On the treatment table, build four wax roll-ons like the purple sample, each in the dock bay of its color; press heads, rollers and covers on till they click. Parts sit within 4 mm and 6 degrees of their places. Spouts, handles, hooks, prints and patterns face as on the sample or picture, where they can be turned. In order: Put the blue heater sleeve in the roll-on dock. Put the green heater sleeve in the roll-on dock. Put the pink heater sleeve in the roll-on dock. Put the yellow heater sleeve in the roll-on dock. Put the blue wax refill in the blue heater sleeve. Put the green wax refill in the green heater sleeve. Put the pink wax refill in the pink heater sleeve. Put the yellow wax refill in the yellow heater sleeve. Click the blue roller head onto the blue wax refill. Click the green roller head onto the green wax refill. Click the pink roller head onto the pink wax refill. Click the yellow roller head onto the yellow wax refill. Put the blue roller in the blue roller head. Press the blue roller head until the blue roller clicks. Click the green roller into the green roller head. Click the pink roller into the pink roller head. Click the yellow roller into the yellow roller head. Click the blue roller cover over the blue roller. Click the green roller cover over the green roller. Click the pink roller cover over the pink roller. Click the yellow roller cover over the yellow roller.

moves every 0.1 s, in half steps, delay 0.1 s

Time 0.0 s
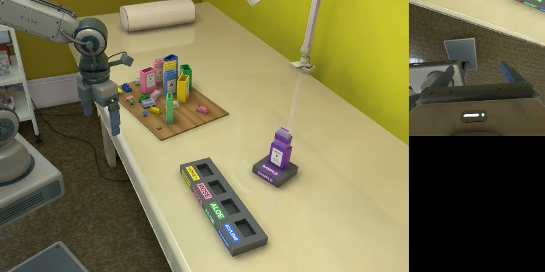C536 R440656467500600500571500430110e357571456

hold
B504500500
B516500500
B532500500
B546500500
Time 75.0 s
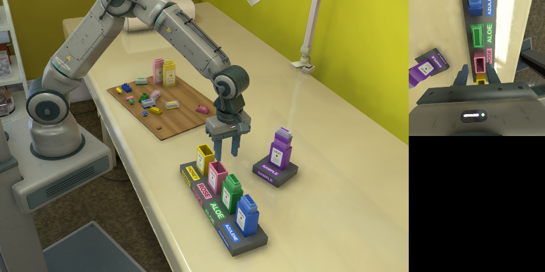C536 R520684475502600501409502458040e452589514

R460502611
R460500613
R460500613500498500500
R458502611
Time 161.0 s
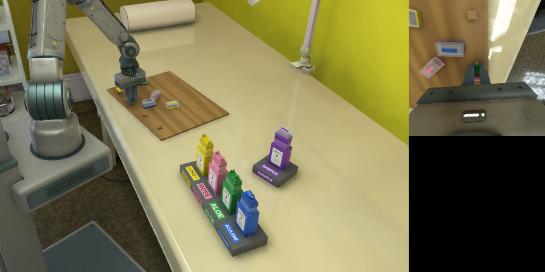C536 R437721599500600500420500440012e388594572

R522438465
R542438439500502500500
R554444420
R559454409500504500500
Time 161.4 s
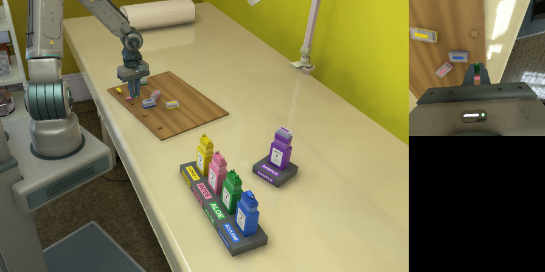C536 R442708590500600500420500441012e388587563

R560460407498504500500
R560460407498504500500e527474455
R558460407498504500500
R558462407500504498500
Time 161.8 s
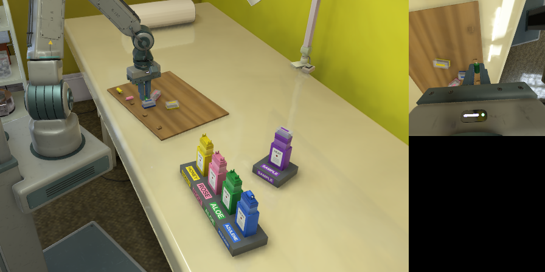C536 R453701573500600500418500442012e395579552

R560462407500504498500
R560462407498506500500
R560464407498506500500
R562466407
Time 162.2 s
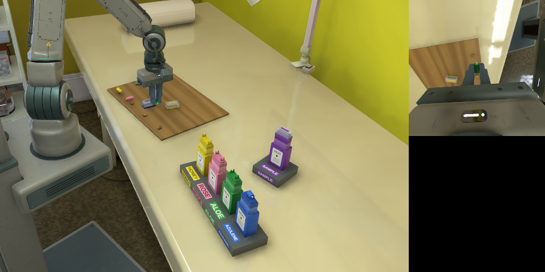C536 R467692552500600500416500446012e401575542

R562468405500504500500
R562470405500504500500
R562474405498506500500
R562476405498504498500e545510503
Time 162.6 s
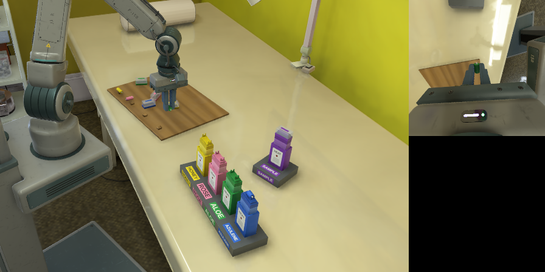C536 R478686535500600501415500448012e408574536

R562480405498504498500
R562480405500504500500
R564482403500506500500
R564486403
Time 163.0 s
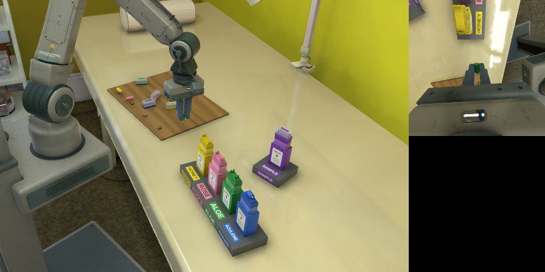C536 R492681512499600500413500451012e419576536

R562488403500504498500
R562490403500504498500
R564490403500506500500
R564492403
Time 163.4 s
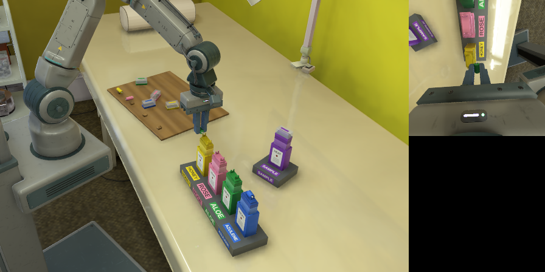C536 R505679492500600500411500454012e434581533

R564492403498504500500e579542467
R562492403498504498500e576544462
R562494405500504498500e573546452
R560496407500504498500
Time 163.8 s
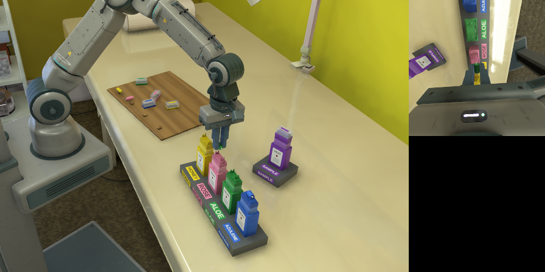C536 R518677472499600500410499456012e451590526

R548506424
R533514450
R516512476
R505506491500502500500
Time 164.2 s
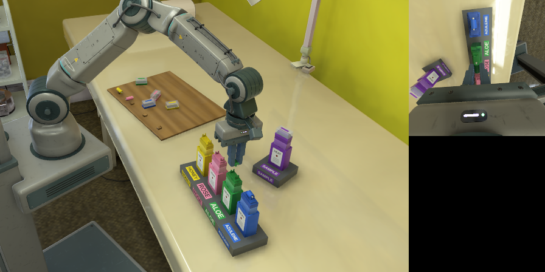C536 R527679458500600500409500458012e462598515

hold
R498500502
hold
hold
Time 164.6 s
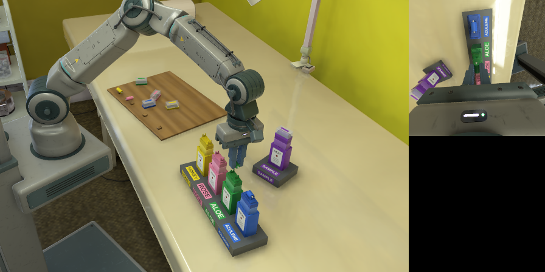C536 R527679457500600500409500458012e463599515

hold
R500498502
hold
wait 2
R500512498
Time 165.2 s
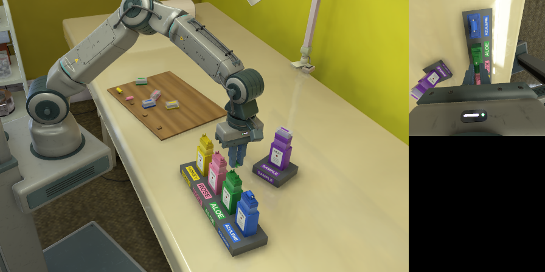C536 R527679458500600500409500458012e463599515

R500524498
R500528498
R500522498
R500520500
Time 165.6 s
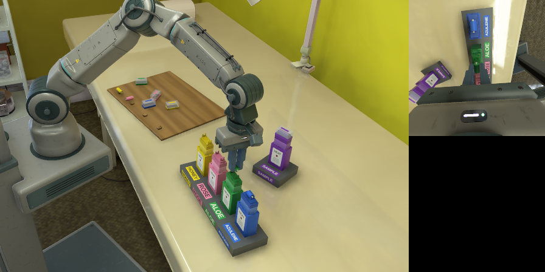C536 R527682457500600500409500458012e464600515

R500520500
R500520500
R500518500
R500518500
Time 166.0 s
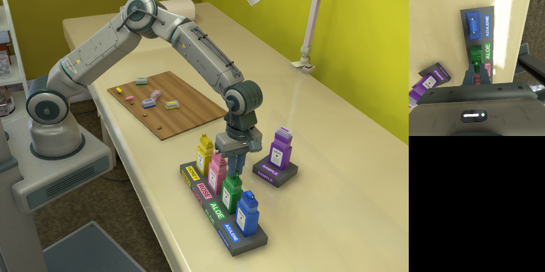C536 R527687457500600500409500458012e465601515

R500520500
hold
hold
R500510500
R500502500
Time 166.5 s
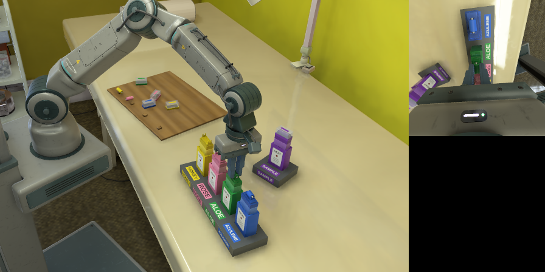C536 R527687457500600500409500458012e466602514

R500500500
hold
hold
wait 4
R500502500500500500518
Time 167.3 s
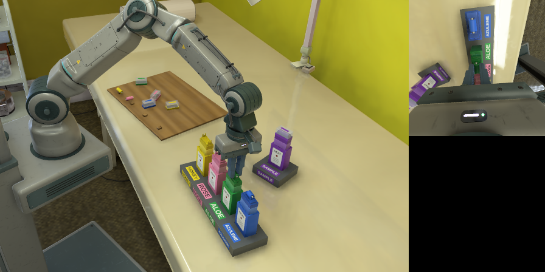C536 R527687457500600500409500458012e465602514

hold
hold
hold
R500486500
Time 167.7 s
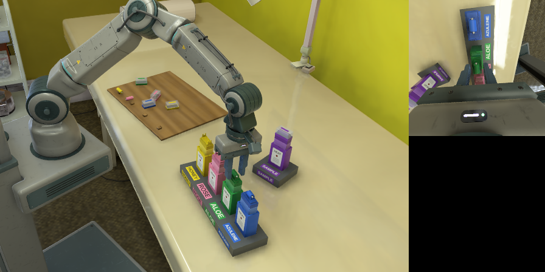C536 R527688457500600500409500459030e465602514

R496464504500498500500
R483454526500494500500
R462462556500486500500e452458543
R447480584500480500500
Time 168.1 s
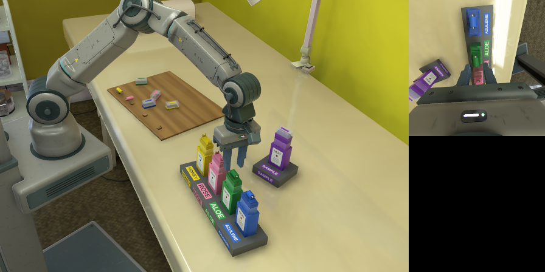C536 R525681460500600500410500456030e462598515

R442494595500472500500
R440504595500468500500
R438508595500466500500
R438508597500466500500
